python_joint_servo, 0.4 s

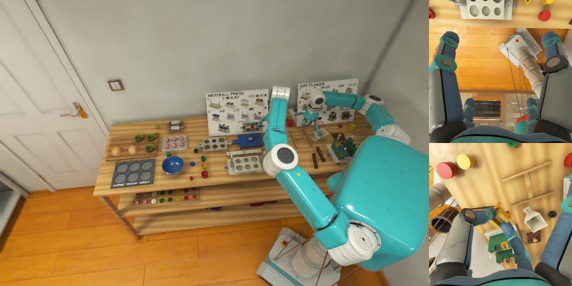R joints 32 71 -25 112 79 -102 151, 393 -403 221, 0 0 -100, -37 -93 1, 12, tips 0 -16 124, 96 0 108, 0 10 121, -93 0 112. L joints 110 12 -71 54 -76 100 -24, 466 -58 418, 0 0 -100, 0 -100 0, 126, tips 0 73 123, 73 0 123, 0 -73 123, -73 0 123. Torso joints 598. Base. Camera 196 669 1211, 43 -49 -76, -78 -62 -4
right.servo_j([0.558, 1.232, -0.436, 1.960, 1.378, -1.772, 2.634])
right.gripper.move(0.012)
right.move_thumb(0.000, -0.016, 0.124)
right.move_index(0.096, 0.000, 0.108)
right.move_middle(0.000, 0.010, 0.121)
right.move_ring(-0.093, 0.000, 0.112)
left.servo_j([1.921, 0.216, -1.235, 0.942, -1.319, 1.745, -0.419])
left.gripper.move(0.126)
left.move_thumb(0.000, 0.073, 0.123)
left.move_index(0.073, 0.000, 0.123)
left.move_middle(0.000, -0.073, 0.123)
left.move_ring(-0.073, 0.000, 0.123)
torso.move(0.598)
base.move(0.000, 0.000, 0.000)

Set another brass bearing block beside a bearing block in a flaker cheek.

right.servo_j([0.560, 1.232, -0.437, 1.961, 1.378, -1.773, 2.636])
right.gripper.move(0.000)
right.move_thumb(0.000, -0.007, 0.120)
right.move_index(0.098, 0.000, 0.107)
right.move_middle(0.000, -0.004, 0.113)
right.move_ring(-0.092, 0.000, 0.112)
left.servo_j([1.920, 0.219, -1.234, 0.946, -1.320, 1.744, -0.417])
base.move(0.010, 0.009, -0.241)
